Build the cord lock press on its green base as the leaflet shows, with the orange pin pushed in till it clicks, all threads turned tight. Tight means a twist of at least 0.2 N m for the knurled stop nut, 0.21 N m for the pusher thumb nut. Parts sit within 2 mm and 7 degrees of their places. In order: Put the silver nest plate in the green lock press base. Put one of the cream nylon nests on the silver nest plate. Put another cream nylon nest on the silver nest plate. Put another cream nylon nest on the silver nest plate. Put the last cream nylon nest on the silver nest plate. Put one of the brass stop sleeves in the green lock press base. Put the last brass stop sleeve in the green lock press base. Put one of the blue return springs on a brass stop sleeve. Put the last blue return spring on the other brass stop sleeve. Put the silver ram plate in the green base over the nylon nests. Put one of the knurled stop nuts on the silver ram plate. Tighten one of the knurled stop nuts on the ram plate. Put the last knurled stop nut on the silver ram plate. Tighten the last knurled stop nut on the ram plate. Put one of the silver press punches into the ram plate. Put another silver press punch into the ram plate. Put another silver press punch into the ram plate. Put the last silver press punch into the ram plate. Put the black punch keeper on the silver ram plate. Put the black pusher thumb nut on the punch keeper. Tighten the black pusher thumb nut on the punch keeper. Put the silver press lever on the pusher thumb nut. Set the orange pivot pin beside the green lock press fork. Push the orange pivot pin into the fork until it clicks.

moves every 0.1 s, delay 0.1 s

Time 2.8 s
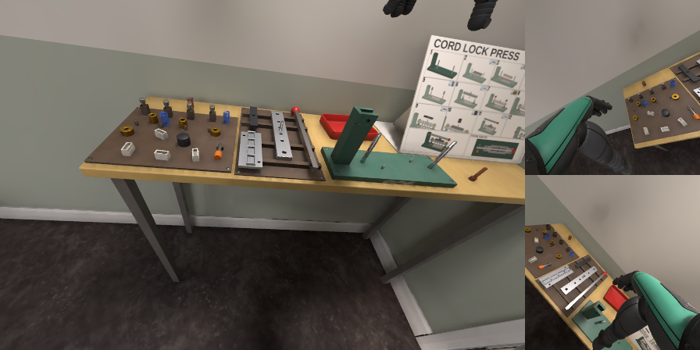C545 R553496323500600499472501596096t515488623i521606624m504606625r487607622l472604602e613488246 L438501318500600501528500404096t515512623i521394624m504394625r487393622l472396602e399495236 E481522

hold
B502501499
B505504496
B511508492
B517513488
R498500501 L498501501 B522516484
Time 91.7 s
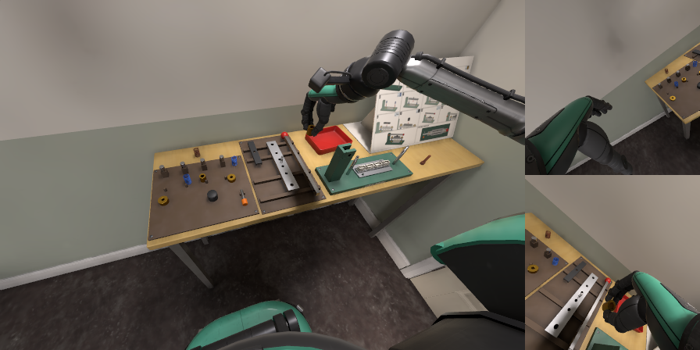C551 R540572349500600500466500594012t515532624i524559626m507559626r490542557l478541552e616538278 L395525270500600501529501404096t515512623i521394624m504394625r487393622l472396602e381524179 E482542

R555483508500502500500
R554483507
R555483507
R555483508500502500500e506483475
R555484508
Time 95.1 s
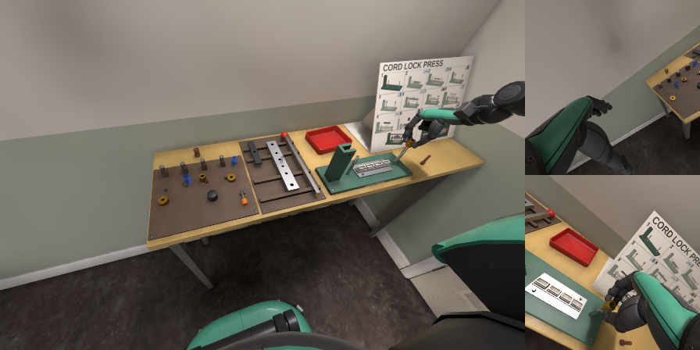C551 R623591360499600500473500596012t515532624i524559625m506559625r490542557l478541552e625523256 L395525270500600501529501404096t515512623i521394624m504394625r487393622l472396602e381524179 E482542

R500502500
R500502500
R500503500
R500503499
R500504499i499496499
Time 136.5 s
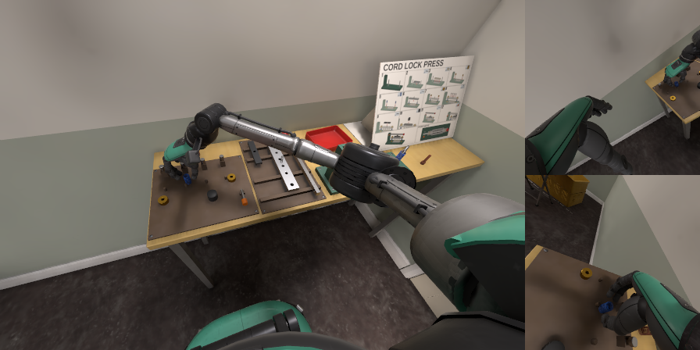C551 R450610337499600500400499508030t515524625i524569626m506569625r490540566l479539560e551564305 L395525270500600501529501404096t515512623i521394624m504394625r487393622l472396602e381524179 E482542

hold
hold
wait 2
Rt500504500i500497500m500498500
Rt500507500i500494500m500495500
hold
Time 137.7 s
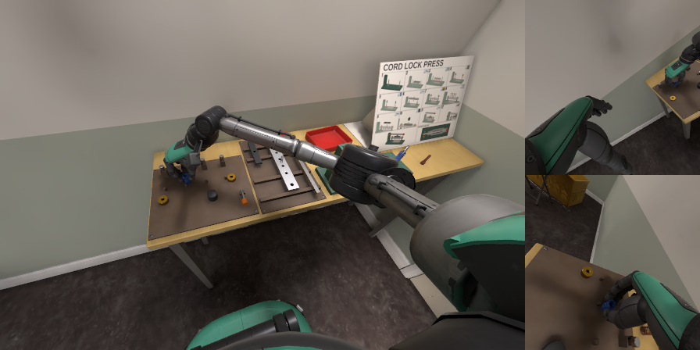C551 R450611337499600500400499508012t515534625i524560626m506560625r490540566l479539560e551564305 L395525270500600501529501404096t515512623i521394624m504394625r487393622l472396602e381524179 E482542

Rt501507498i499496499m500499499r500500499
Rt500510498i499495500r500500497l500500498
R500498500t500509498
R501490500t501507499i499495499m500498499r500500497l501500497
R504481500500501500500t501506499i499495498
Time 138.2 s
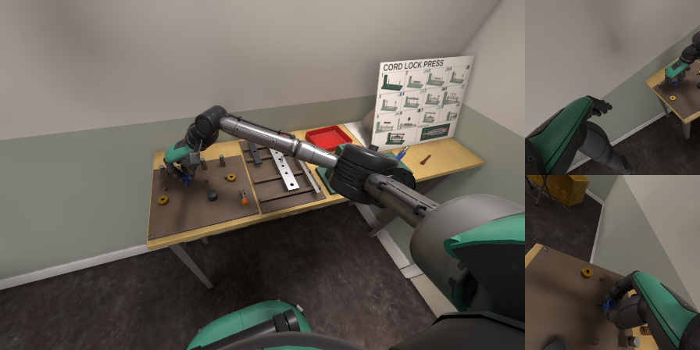C551 R450611337499600500400499508010t514535625i524560626m506561625r490540563l479539558e551564305 L395525270500600501529501404096t515512623i521394624m504394625r487393622l472396602e381524179 E482542

R516476501500505500500t502506499r500501498l500501498
R531478502500510500500
R544481504500512500500
R551483504499513500500t502507498r499501499l500500499
R553484505499514500500t502508498i499495499e550491493
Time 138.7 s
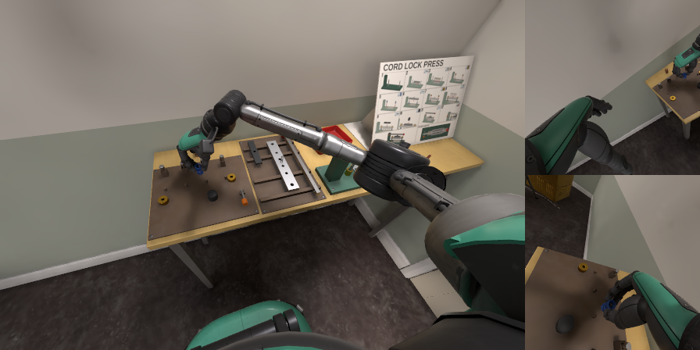C551 R464600338499600501402499522010t515534625i524559626m506560625r491541561l479540555e563562305 L395525270500600501529501404096t515512623i521394624m504394625r487393622l472396602e381524179 E482542

R553485505499514500500r500501498l500500499
R553484505500514500500i499494498
R554484504500514499500
R554484504499514499500
R553485505499515500500
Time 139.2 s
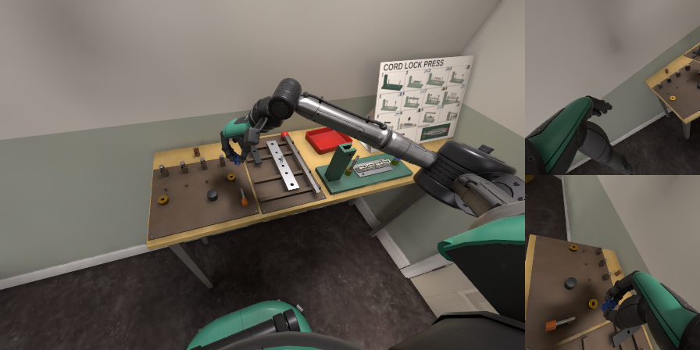C551 R491591340499600501411499546010t515535625i524559626m506560625r490542559l478540554e589557298 L395525270500600501529501404096t515512623i521394624m504394625r487393622l472396602e381524179 E482542

R553485505499515500500
R553485505499514499500
R553484505499514499500
R553484505500514499500
R554484505500515500500
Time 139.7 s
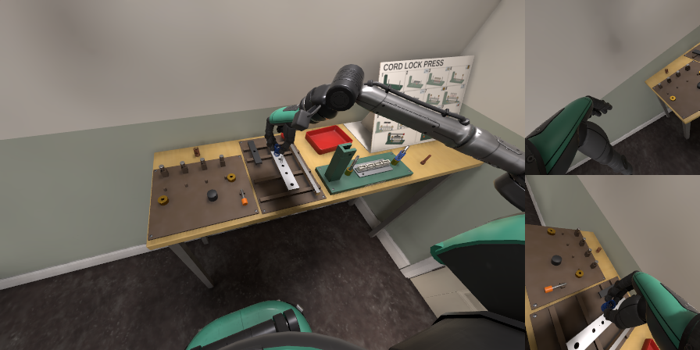C551 R519583343499600500426499568010t515535625i524559626m506560625r490542559l478540554e609546285 L395525270500600501529501404096t515512623i521394624m504394625r487393622l472396602e381524179 E482542

R553484505500514500500
R553484504499513500500
R552485504499513500500
R551487505500514499500
R549489504500514499500
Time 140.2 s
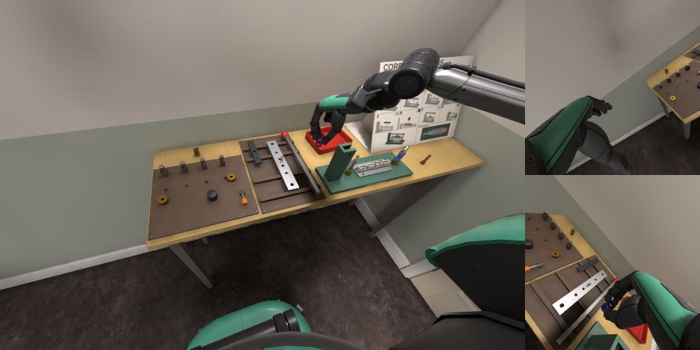C551 R547576344499600500446499584010t515535625i524559626m506560625r490542559l478540554e622529267 L395525270500600501529501404096t515512623i521394624m504394625r487393622l472396602e381524179 E482542

R550494504499515500500e507476470
R552499505499515500500e505481472
R551508505500514500500e503485476
R545517504500512499500
R528523503500508499500
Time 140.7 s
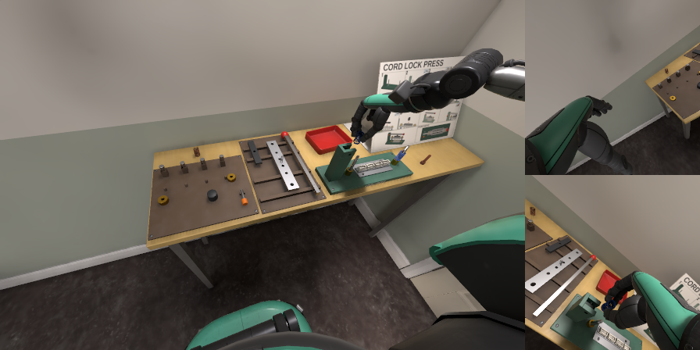C551 R573576346499600500469500595010t515535625i524559626m506560625r490542559l478540554e625517252 L395525270500600501529501404096t515512623i521394624m504394625r487393622l472396602e380524179 E482542

R512525501
R502520500
R500512500
R500506500
hold
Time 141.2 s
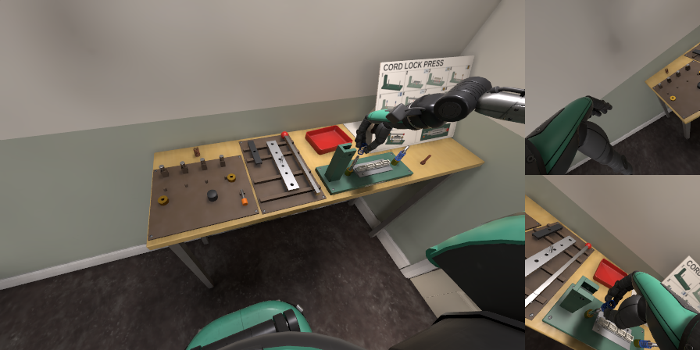C551 R578586347500600500473500596010t515535625i524559626m506560625r490542559l478540554e625516251 L395525270500600501529501404096t515512623i521394624m504394625r487393622l472396602e381524179 E482542

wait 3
R499501500500500501500
R499503499
R499504499499500501500
R500504499
R500503500
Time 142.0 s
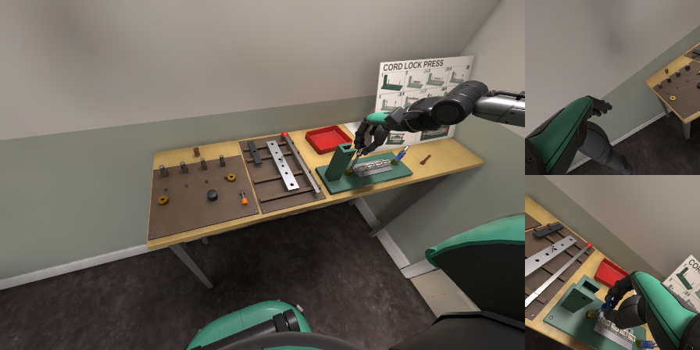C551 R578587347499600500473500596010t515535625i524559626m506560625r490542559l478540554e625516252 L395525270500600501529501404096t515512623i521394624m504394625r487393622l472396602e381524179 E482542

R500502500
R500502500
R500502500
R500502500
R500503500
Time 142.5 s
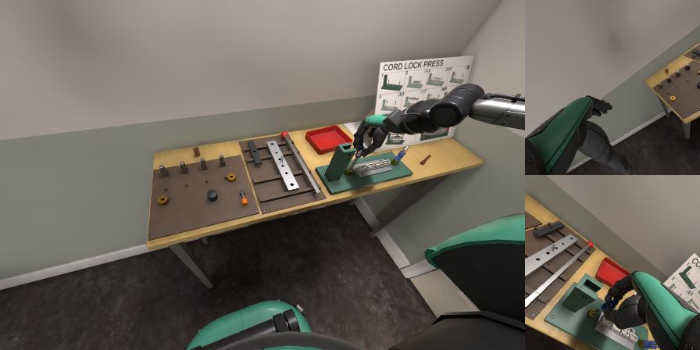C551 R578588347499600499473500596010t515535625i524559626m506560625r490542559l478540554e625516252 L395525270500600501529501404096t515512623i521394624m504394625r487393622l472396602e381524179 E482542

R500504500
R500504500
R500504500
R500505500
R500505500
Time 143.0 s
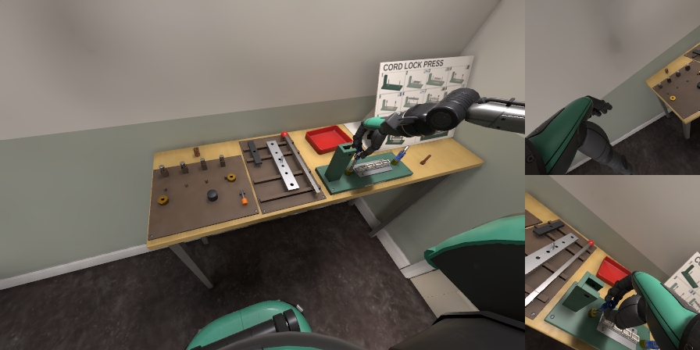C551 R578590347499600499473500596010t515535625i524559626m506560625r490542559l478540554e625517253 L395525270500600501529501404096t515512623i521394624m504394625r487393622l472396602e381524179 E482542

R500506500
R500506499
R500506499
R500505500
R500505500
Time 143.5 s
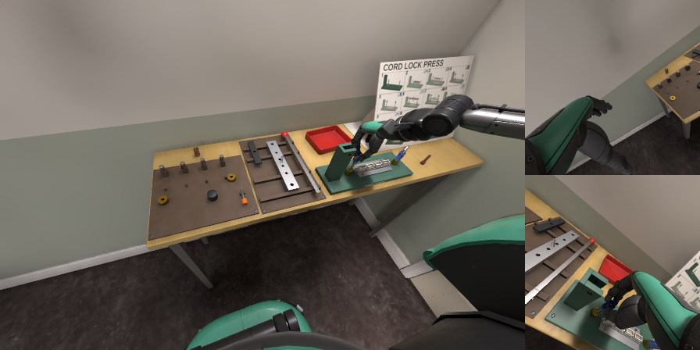C551 R578594346499600499473500596010t515535625i524559626m506560625r490542559l478540554e625517253 L395525270500600501529501404096t515512623i521394624m504394625r487393622l472396602e381524179 E482542

R500505500
R500505500
R500505500
R500505500
R500505500
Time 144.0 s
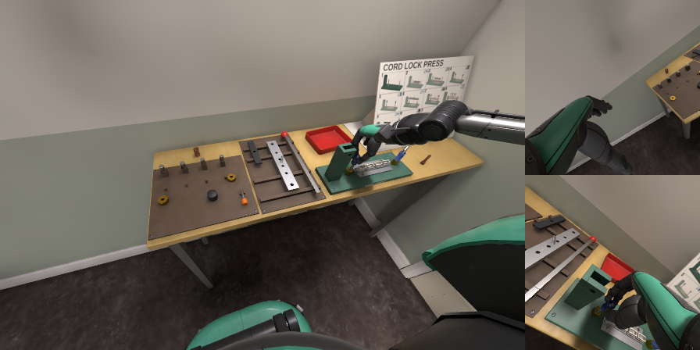C551 R578596347499600499473500596010t515535625i524559626m506560625r490542559l478540554e624518254 L395525270500600501529501404096t515512623i521394624m504394625r487393622l472396602e381524179 E482542

R500505500
R500505500
R500506500
R500506500
R500505500
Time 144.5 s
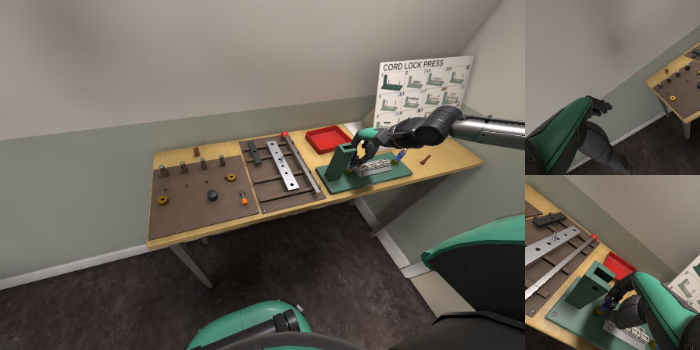C551 R578599347499600499473500596010t515534625i524559626m506560625r490542559l478540554e624519255 L395525270500600501529501404096t515512623i521394624m504394625r487393622l472396602e381524179 E482542

R500505500
R500505500
R500505500
R500504500
hold
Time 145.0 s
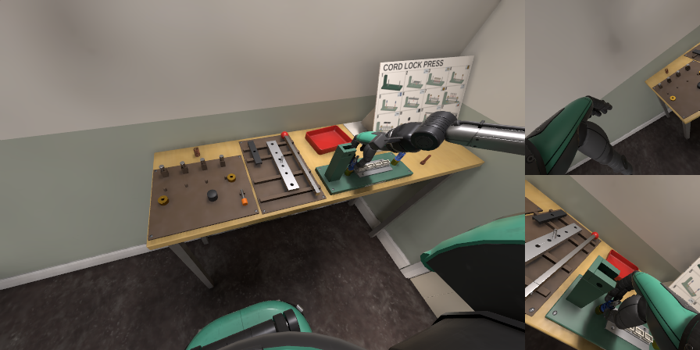C551 R578602347499600499473500596010t515534625i524559626m506560625r490542559l478540554e624520256 L395525270500600501529501404096t515512623i521394624m504394625r487393622l472396602e381524179 E482542

hold
hold
Rt501504499i499497499m500499500
Rt500499500i500499500m500499500
Ri500501500m500501500
Rt500499500i500502500m500502500
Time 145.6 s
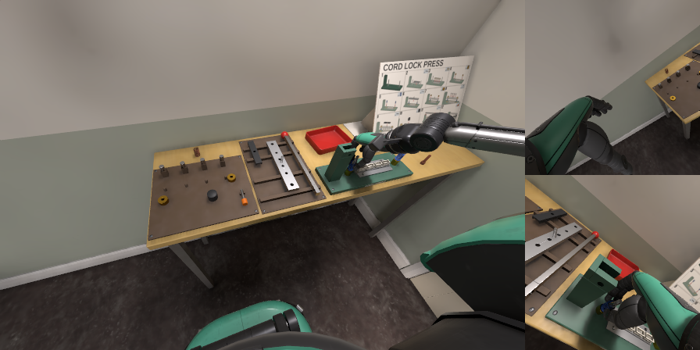C551 R578603346499600499473500596011t515533625i524559626m506560625r490542559l478540554e624520256 L395525270500600501529501404096t515512623i521394624m504394625r487393622l472396602e381524179 E482542

R500500500t500498500i500503500m500503500
Rt500497500i500503500m500503500
Rt500492500i500507500m500508500r500500502l500500502
Rt501488499i500511499m500513500r500499505l500499504
Rt501485499i500515499m500516500
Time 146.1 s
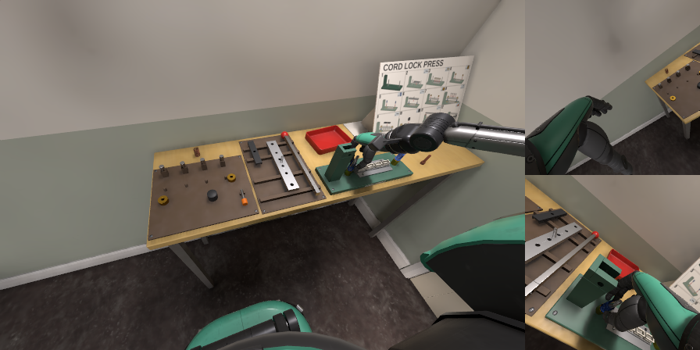C551 R578603347499600499473500596021t514529625i524564626m506565625r490542560l478540555e624520256 L395525270500600501529501404096t515512623i521394624m504394625r487393622l472396602e381524179 E482542

Rm500510500r500499503l501499503
Rm500504500r500500502
Rr500500502
hold
hold
